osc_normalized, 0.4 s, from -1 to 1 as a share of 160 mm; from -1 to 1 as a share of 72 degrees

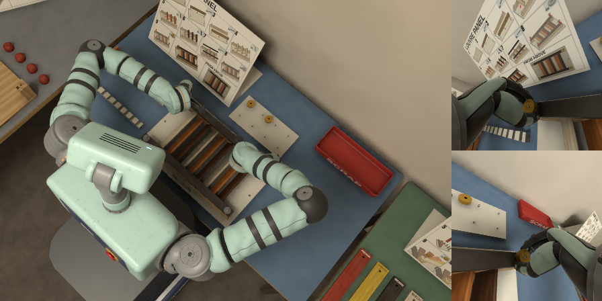R 457 -182 908, 0 0 -100, 78 -63 0, 21, tips 13 23 104, 20 57 105, 5 57 105. L 458 184 908, 0 0 -100, -81 -59 0, 21, tips 12 -22 104, 19 -55 104, 5 -55 104. Base. Camera 6 -306 2305, 27 18 -95, 67 -74 5

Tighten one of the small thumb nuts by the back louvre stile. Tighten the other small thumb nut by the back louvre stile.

[0.002, 0.001, 0.001, 0.001, 0.001, -0.482, 0.86, 0.000, 0.000, 0.000, -0.003, -0.007, 0.000, 0.000, 0.000, 0.000, 0.000, -0.003, -0.001, 0.000, 0.005, -0.476, 0.87, 0.001, -0.024, -0.007, 0.001, 0.018, -0.001, 0.000, 0.013, -0.001, 0.000, 0.000, 0.000]
